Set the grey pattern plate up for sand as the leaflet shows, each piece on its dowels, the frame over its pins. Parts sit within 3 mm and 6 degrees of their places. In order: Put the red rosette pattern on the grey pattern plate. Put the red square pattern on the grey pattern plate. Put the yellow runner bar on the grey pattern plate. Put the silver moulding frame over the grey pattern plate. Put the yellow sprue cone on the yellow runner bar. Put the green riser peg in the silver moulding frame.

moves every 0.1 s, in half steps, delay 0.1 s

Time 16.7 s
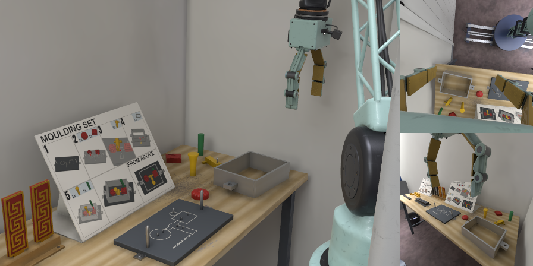C519 R582604616500600500446500416176e582446524

hold
B500498504
B500492513
B500484526
B500476539
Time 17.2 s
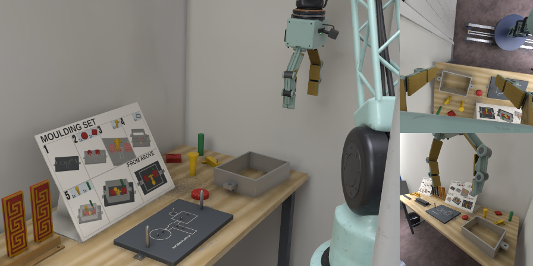C519 R577604619500600500449500414176e581446526

B500468551
B498462560
B495458567
B494455573
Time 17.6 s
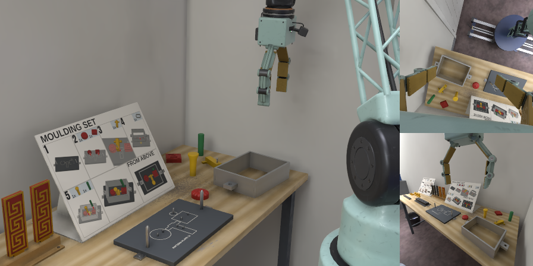C519 R557604626500600500463500407176e575446533

B491453576
B488453576
B486455574
B484460569
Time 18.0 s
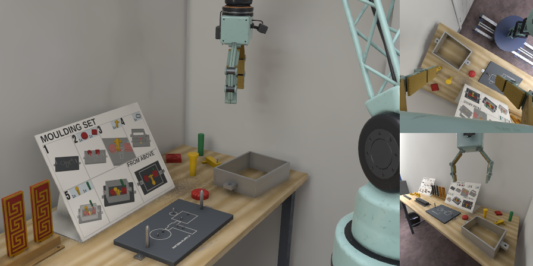C519 R529603630501600500484500401176e567446544

B484465562
B486471554
B487477543
B490484531
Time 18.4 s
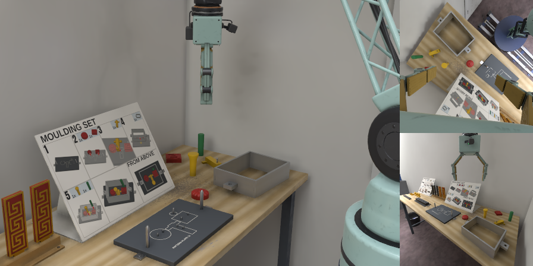C519 R509604627501600500502500400176e561446549

B494491518
hold
hold
hold
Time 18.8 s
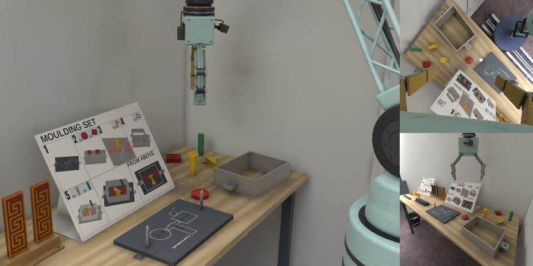C519 R504604625501600500507500400176e560446550

hold
hold
hold
R500502500
R500510500e500510500
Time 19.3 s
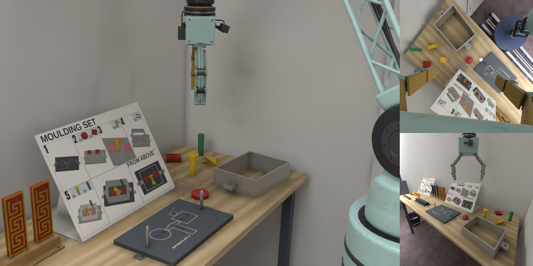C519 R504604625500600500507500400176e560446550

R500522500e500524500
R500536500e500536500
R500546500e498542501
R500552500e497546503
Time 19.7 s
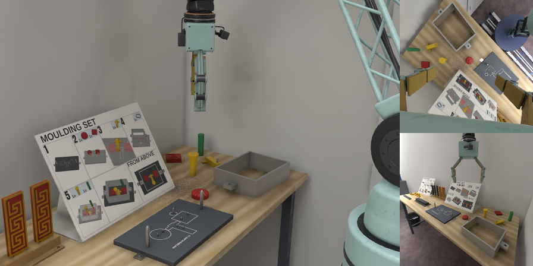C519 R504610625500600500507500400176e560451551

R500550500e498544501
R500544500e500542500
R500540500e500540498
R500540500e500540498
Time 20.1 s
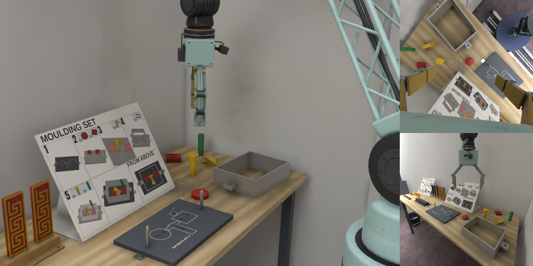C519 R504620625500600500507500400176e559460551

R500540500e500540500
R500538500e500540498
R500540500e500542498
R500542500e500542498
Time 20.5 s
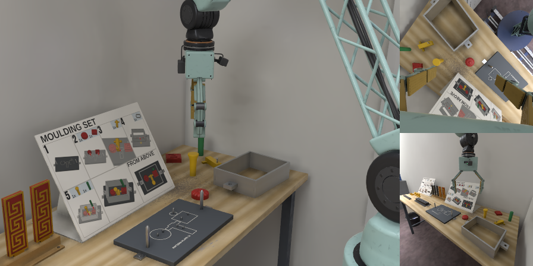C519 R504630625500600500507500400176e559471551

R500542500e500542500
R500542500e500542500
R500538500e500542498
R500530500e503538495
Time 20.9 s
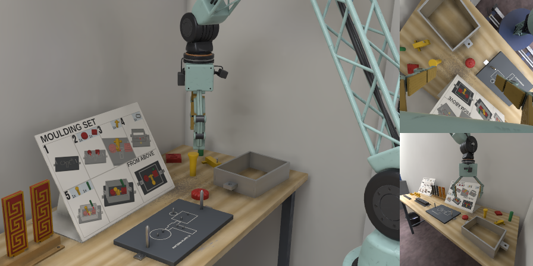C519 R504638625500600500507500400176e559478551

R500516500e503524495
hold
hold
hold
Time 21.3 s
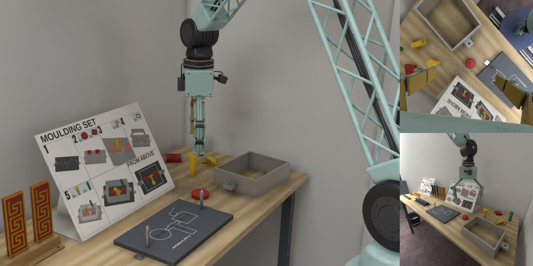C519 R504641625500600500507500400176e560484550

hold
hold
R503514497500500500460
R505530495500500500460
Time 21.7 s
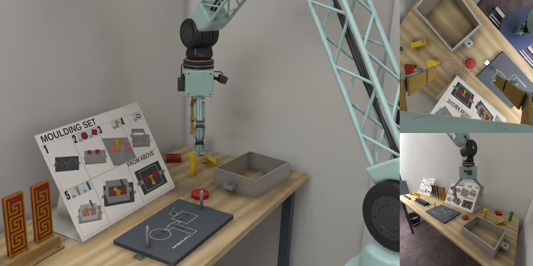C519 R505642624500600500507500400174e560484551

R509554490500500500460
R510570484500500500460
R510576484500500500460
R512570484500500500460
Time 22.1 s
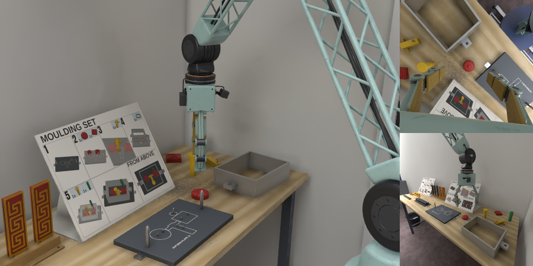C519 R506654622500600500507500400126e557486554

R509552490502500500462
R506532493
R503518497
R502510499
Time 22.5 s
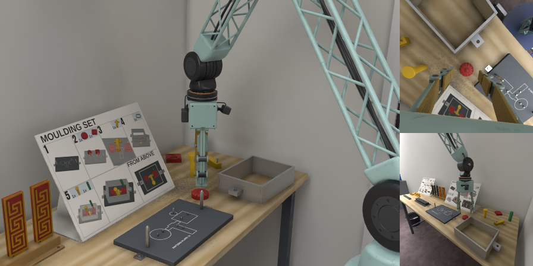C519 R508664620500600500507500400081e554490558

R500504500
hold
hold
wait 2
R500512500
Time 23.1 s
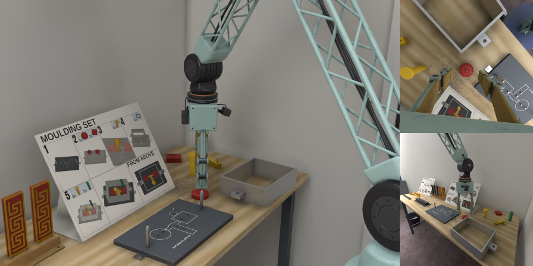C519 R508665620500600500507500400081e554491558

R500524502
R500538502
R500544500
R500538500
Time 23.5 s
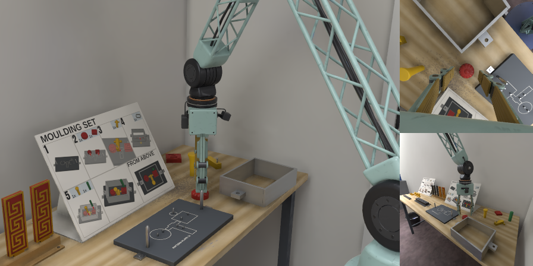C519 R508671620501600500507500400081e551494562

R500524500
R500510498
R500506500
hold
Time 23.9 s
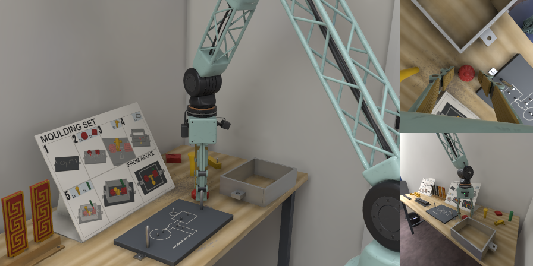C519 R508675620500600500507500400081e550496564

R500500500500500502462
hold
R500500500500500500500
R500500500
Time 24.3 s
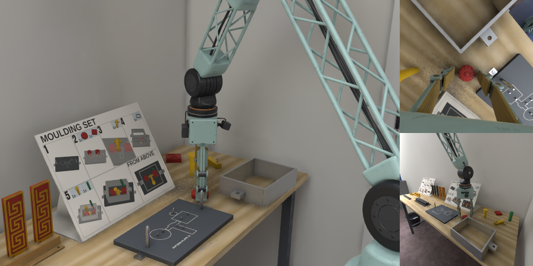C519 R508675620500600500507500400072e550496564

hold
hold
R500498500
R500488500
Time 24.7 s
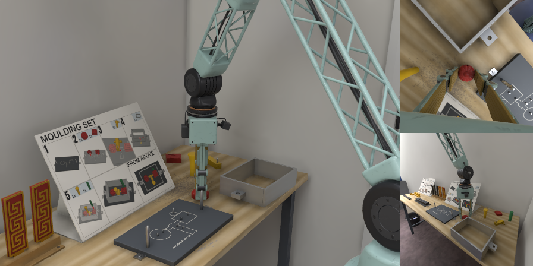C519 R508675620500600500507500400054e550496564

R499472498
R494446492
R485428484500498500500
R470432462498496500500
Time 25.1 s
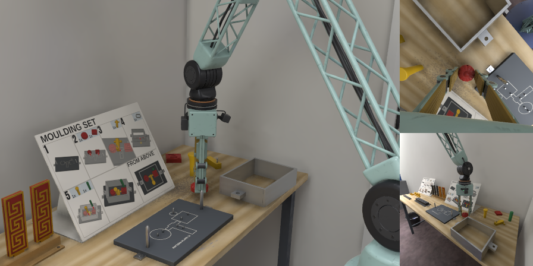C519 R507667619500600501507501400054e552492560

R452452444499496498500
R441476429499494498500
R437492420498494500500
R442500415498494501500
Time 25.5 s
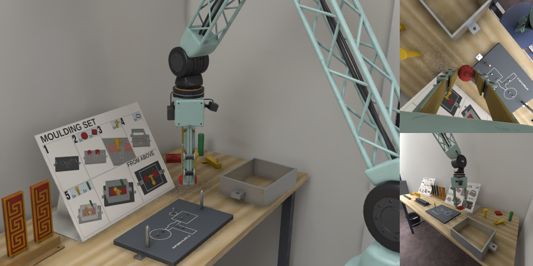C519 R497658606501600501511501401054e551486549

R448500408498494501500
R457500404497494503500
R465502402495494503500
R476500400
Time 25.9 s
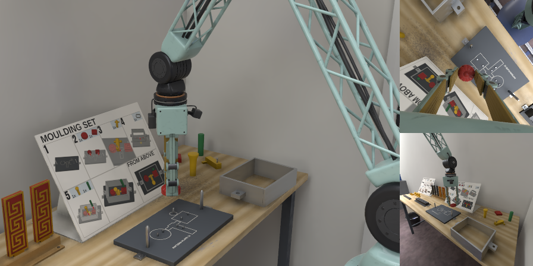C519 R485658584501600502515502401054e544483535

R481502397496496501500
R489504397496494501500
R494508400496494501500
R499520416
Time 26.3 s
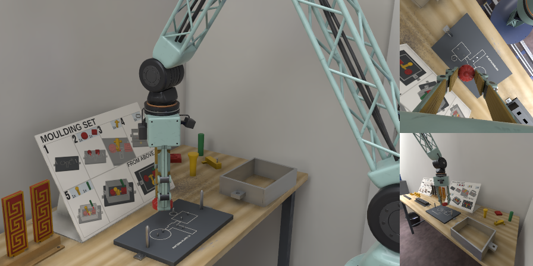C519 R482659562500600502519502402054e543480523

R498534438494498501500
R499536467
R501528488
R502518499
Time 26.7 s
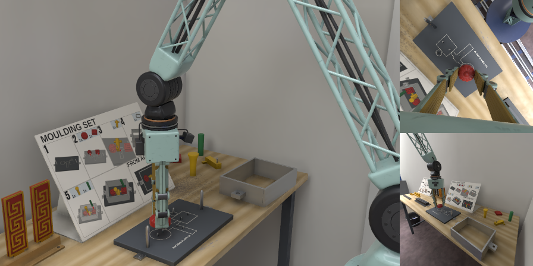C519 R482665553500600500520500402054e539482522

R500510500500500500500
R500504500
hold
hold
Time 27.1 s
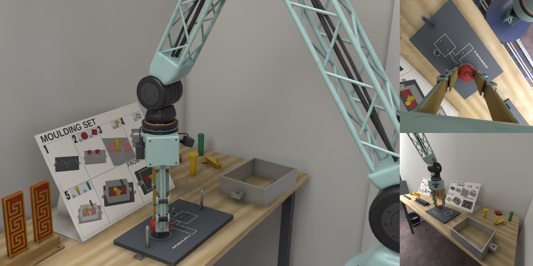C519 R482667553500600500520500402054e538483522

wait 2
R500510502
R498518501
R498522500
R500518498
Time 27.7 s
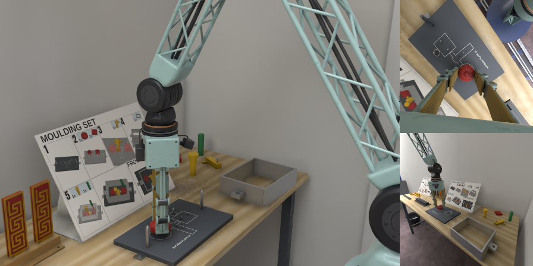C519 R482669554500600500520500402054e536484523

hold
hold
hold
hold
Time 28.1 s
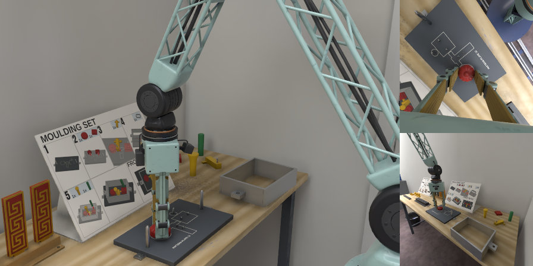C519 R482671553500600500520500402054e534485524

R500506500
R500510500500502500513
hold
hold
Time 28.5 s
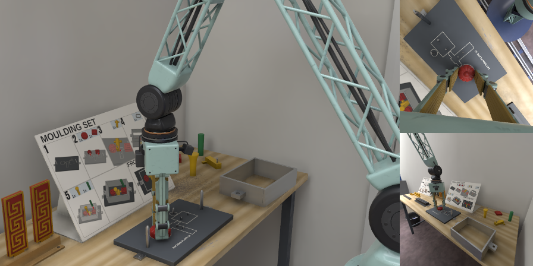C519 R482672553500600500519500402055e534485525

hold
R500498500
R500486500
R501470502
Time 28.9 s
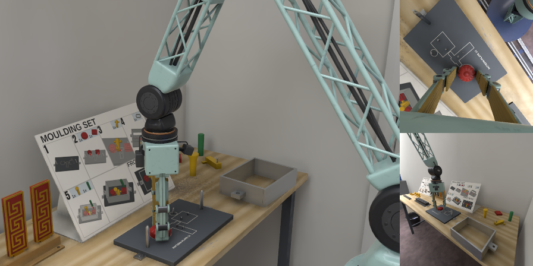C519 R482672553500600500519500402068e534486525

R500442508
R500422518500500500508
R502422546
R505438575
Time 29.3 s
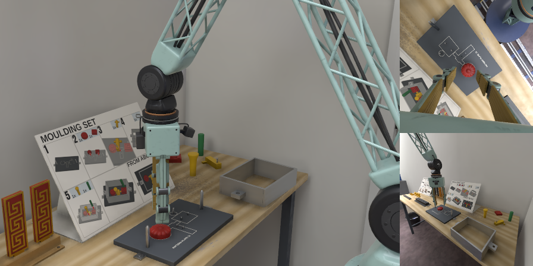C519 R482658556500600500519500402073e542480521

R504460597498502500500
R504476606
R505490612
R505498612502502499500
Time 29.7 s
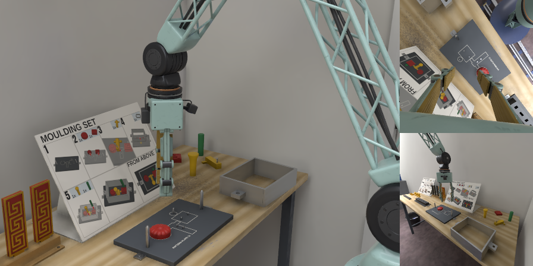C519 R483650577499600498518499402076e548479528

R505500612
R505502612504502499500
R505502612504504499500
R505504612
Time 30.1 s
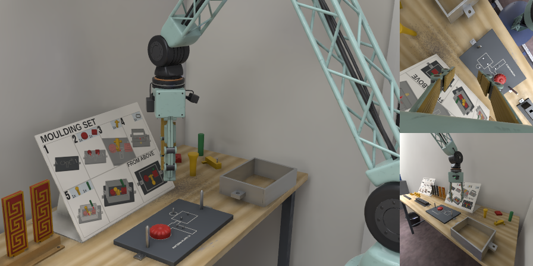C519 R484650600500600498517498401076e547484541

R505504610
R507502610506502501500
R505502612
R507502612504502499500
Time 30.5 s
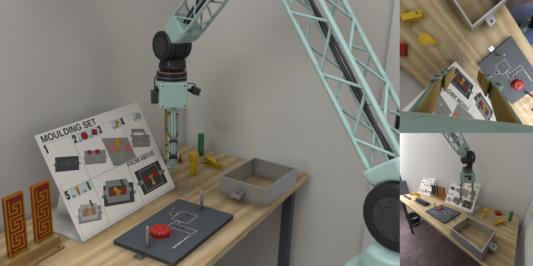C519 R485650624500600498515498401076e547491554

R504504614504502499500
R505504612
R507502612504502501500
R505504612504502501500
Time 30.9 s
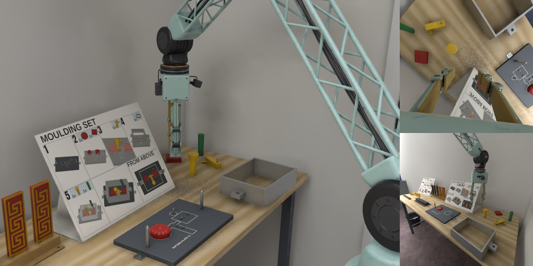C519 R486650647500600498514498401076e546501568

R507504612
R505504610506502501500
R505510612506504501500
R505516610
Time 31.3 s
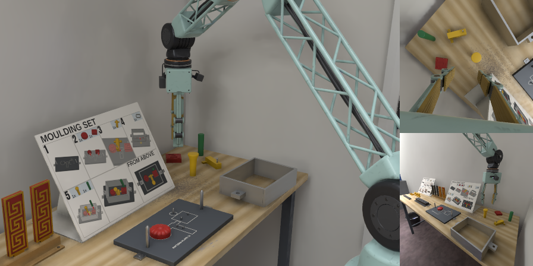C519 R487650671500600498513498401076e545512582

R505528604
R505538592504502501500
R504554571
R501562548
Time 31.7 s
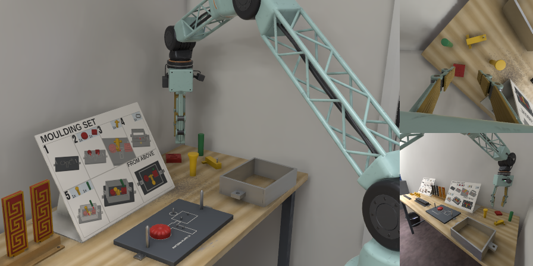C519 R488657693500600497511497401076e544532599

R500552525
R502536511
R501518502
R500510502
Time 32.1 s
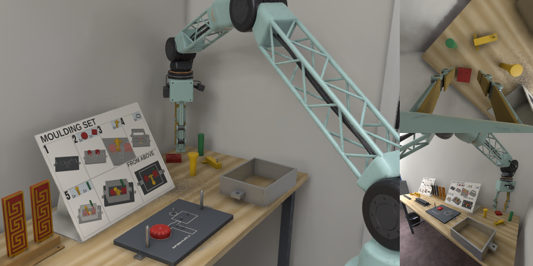C519 R488665696500600498511499401076e543537602

R500506500
R500504500
hold
R500502500
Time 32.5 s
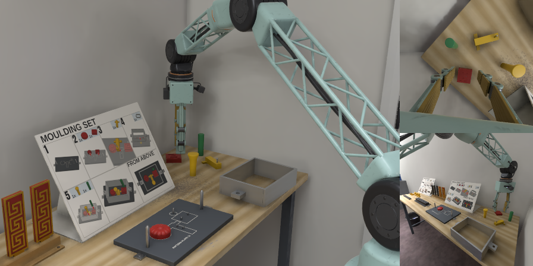C519 R488666696500600500511500401076e543537602

hold
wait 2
R500508502
R499520504
R499534504
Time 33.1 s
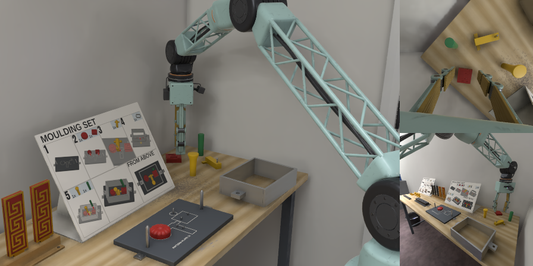C519 R488667696500600500511500401076e543537602

R499540504
R500532502
R500520502
R500508500502500500500
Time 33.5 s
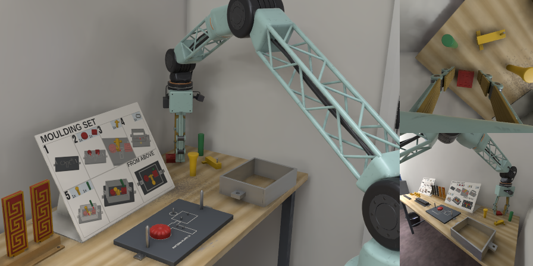C519 R488675697500600499511499401076e541541604

hold
hold
R500498500500500500463
R500500500
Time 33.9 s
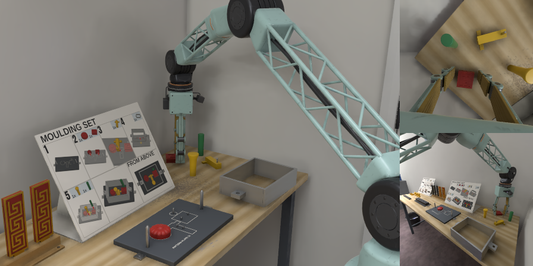C519 R488675697500600500511500401076e541541604

hold
hold
hold
hold
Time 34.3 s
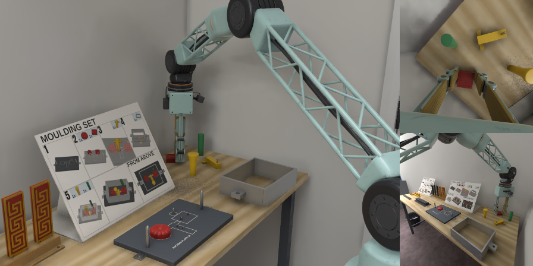C519 R488675697500600500511500401051e541541604

R500498500
R500486500
R500466498
R502436492500496500500
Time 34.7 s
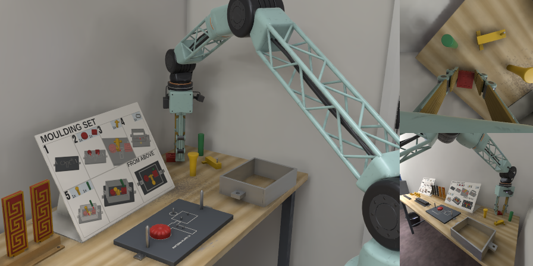C519 R488672697500600500511500401051e542539603

R502412482500492500500
R506406458500486500500
R507416436499480498500
R508436414499476498500
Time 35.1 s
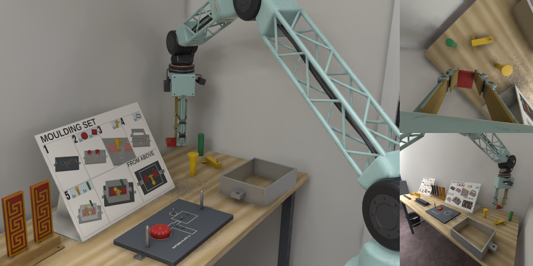C519 R489654689499600502521502402051e545524594

R509456397497474497500
R511476392497474497500
R511488390495476497500
R510496387494476499500
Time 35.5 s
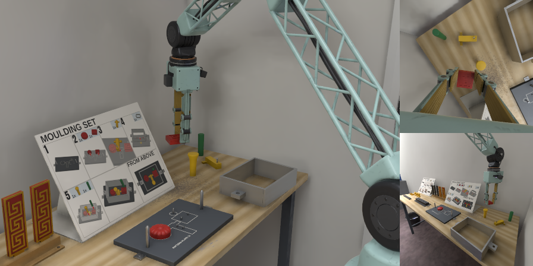C519 R491648666499600502539502408051e549506577

R510498387494474499500
R512500388496474499500
R512500386497476497500
R512500386495476497500
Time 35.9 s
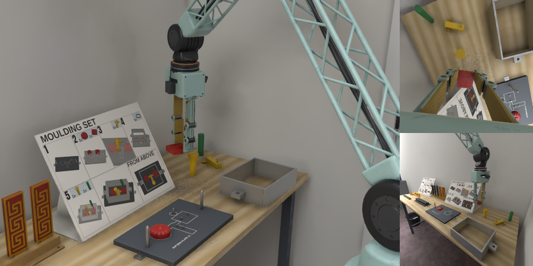C519 R494647645499600502554502416051e551497566

R510500385494476499500
R512502388494474499500
R512500388496474499500
R512502388496476499500
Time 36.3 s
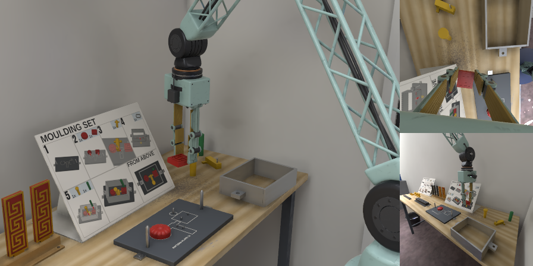C519 R496647621499600502569502428051e554487552

R512502388494476499500
R512508388495476497500
R511516392495476497500
R510530406496482499500
